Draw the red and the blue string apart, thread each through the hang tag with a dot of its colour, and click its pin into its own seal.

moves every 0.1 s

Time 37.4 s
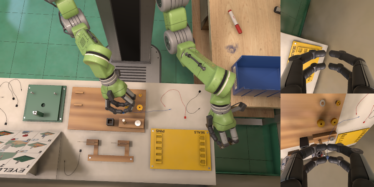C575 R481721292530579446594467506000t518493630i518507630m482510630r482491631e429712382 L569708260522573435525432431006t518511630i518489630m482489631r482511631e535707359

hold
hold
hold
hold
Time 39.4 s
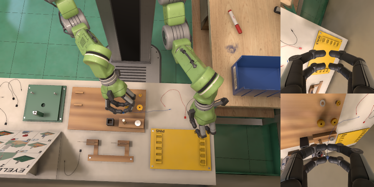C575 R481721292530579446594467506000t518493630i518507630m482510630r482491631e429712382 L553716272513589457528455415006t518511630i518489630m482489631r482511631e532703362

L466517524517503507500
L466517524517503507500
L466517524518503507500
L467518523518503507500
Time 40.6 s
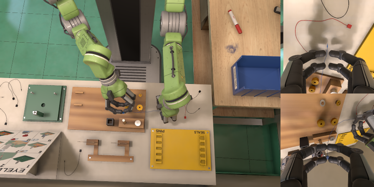C575 R481721292530579446594467506000t518493630i518507630m482510630r482491631e430713382 L523744295496600499526500403006t518511630i518489630m482489631r482511631e528697371

hold
hold
hold
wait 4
L501504501
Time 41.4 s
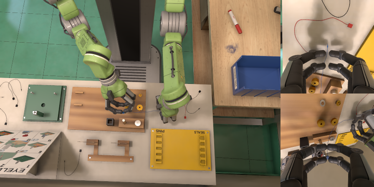C575 R481721292530579446594467506000t518493630i518507630m482510630r482491631e430713382 L523744295496600499526500403006t518511630i518489630m482489631r482511631e528697371

L502509501
L501510501
L500509501
L501505501
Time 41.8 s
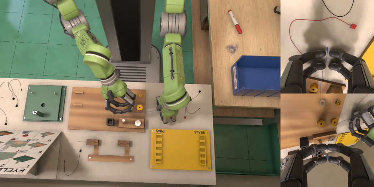C575 R481721292530579446594467506000t518493630i518507630m482510630r482491631e430713382 L523749295496600499526500403006t518511630i518489630m482489631r482511631e528699371

hold
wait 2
L499500501
L498500501
hold
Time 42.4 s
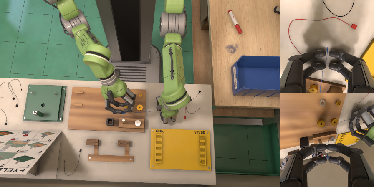C575 R481721292530579446594467506000t518493630i518507630m482510630r482491631e430713382 L523749295496600499526500403006t518511630i518489630m482489631r482511631e528699372

hold
hold
Lt500495500i500505500m500505500r500495500
hold
Lt500495500m500505500r500495500
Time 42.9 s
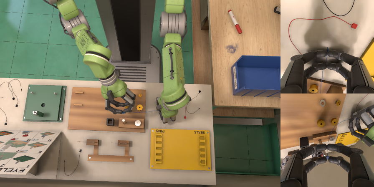C575 R481721292530579446594467506000t518493630i518507630m482510630r482491631e430713382 L523749295496600499526500403000t518507630i518493630m482493631r482507631e528699372

Lt500501500i500501500m500501499r500499499
Lt500498499i500505498m500505497r500495497
Lt500495496i500509495m500509494r500491494
Lt500493496i500510494m500511494r500489494
hold
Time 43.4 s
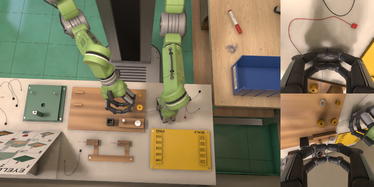C575 R481721292530579446594467506000t518493630i518507630m482510630r482491631e430713382 L523749295496600499526500403000t518507630i518494630m482494630r482506630e528699372

hold
Li500510494
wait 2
L500494501
L500489501
L500488501
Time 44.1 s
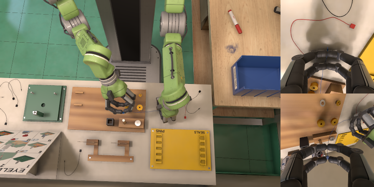C575 R481721292530579446594467506000t518493630i518507630m482510630r482491631e430713382 L523747295496600499526500403000t518506630i518493630m482494630r482506630e528698371

L500489502
hold
L500497501
hold
hold
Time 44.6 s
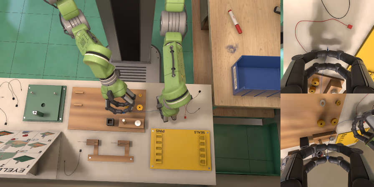C575 R481721292530579446594467506000t518493630i518507630m482510630r482491631e430713382 L523744295496600499526500403000t518506630i518493630m482494630r482506630e528697371

hold
R499499501 L498497500
R498497502 L497493500499499501500
R496495502 L495488500499497502500
R495494503 L492483500499496503500
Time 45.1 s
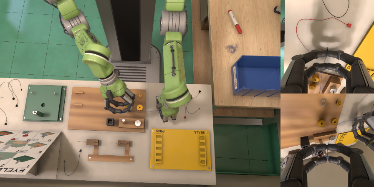C575 R480720292530579446594467506000t518493630i518507630m482510630r482491631e430713382 L522741295494600498528499404000t518506630i518493630m482494630r482506630e528696371

R493491504 L489476499498495505500
R490488505 L486469498497494506500
R488487505 L483464497497492507500
R486486505 L480461496497491508500e499486495
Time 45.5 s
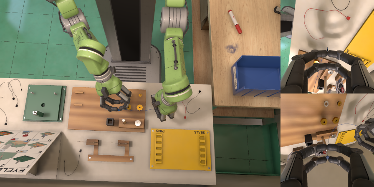C575 R477716293531578446594467506000t518493630i518507630m482510630r482491631e429712383 L516728294487599493537499407000t518506630i518493630m482494630r482506630e528690371

R485486505501500501500e499497502 L479461496498491509500e499489492
R484487506e501499498 L477462495499491509500e499491489
R481488505501500500500e501499499 L475467493501490510500e498491485
R478489504502500500500e500500500 L473472492503490511500e498490483
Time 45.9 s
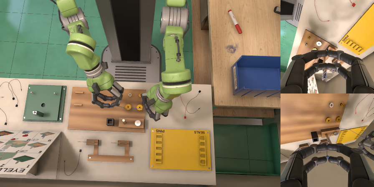C575 R469710296530579447594468506000t518493630i518507630m482510630r482491631e429711383 L505712291475596489550503413000t518506630i518493630m482494630r482506630e527686367

R476491504503500501500e501500498 L470477491506490511500e497490481
R475494503503500501500e501501497 L468481490507490512500e496493479
R474495503503500501500e501501498 L467484489507490512500e496497479
R473495503503501501500e501500498 L467487489508490512500e495500479
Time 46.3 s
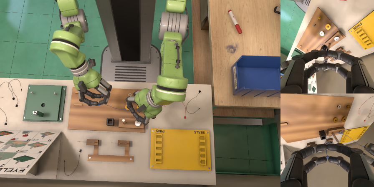C575 R458708297530581450595468504000t518493630i518507630m482510630r482491631e430711382 L491704287460592494560521423000t518506630i518493630m482494630r482506630e526683358

R472495503504501501500e500500498 L466487489509489513500e495499480
R473496502504500501500 L466488488509489513500
R474497501504500501500 L466491487508490511500
R476498500504500501500 L466493486508490510500
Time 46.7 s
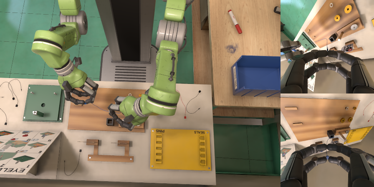C575 R447706298529584455595468502000t518493630i518507630m482510630r482491631e430708380 L476699282446584499566542437000t518506630i518493630m482494630r482506630e523682349

R479499497504500501500 L465496485509490509500
R481501495504501502500 L464499482509490508500
R483504493504501502500 L464503479509491506500
R485504491504501501500 L464505478509491504500
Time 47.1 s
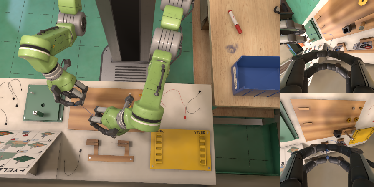C575 R438707296528587460595470500000t518493630i518507630m482510630r482491631e429705377 L459698274437578503568557454000t518506630i518493630m482494630r482506630e518680340

R487505489504500501500 L464507477510491503500
R488506488504500501500 L464509477510492503500
R489506488504501501500 L465510477509492503500
R490506488504501501500 L466511477509491503500
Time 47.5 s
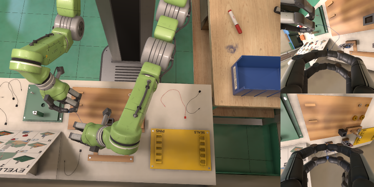C575 R432710291527590466596471497000t518493630i518507630m482510630r482491631e427702371 L443702264434575508570565473000t518506630i518493630m482494630r482506630e510676329

R492508489505500501500 L468512478508492502500
R493509490505500501500 L472515480507493502500
R495512490505501502500 L478519483505494502500
R498514491505501502500 L484523486504495501500
